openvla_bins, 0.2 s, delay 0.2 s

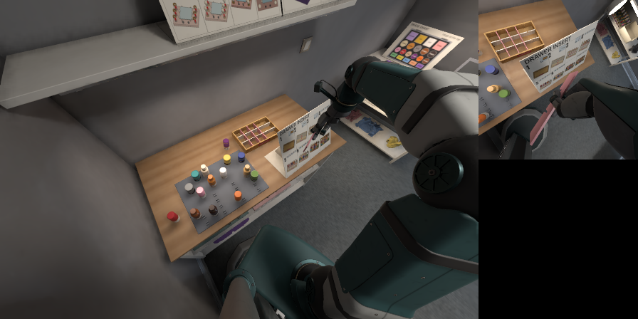R 281 -76 591, -39 83 41, 51 -18 84, 0, tips 40 72 99, 20 43 118, 5 40 64. Base. Head 35 58. Camera 850, 0 -53 -85

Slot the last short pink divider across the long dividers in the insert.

128 128 128 128 128 128 0 128 128 128 128 128 128 128 128 128 123 128 107 128 128
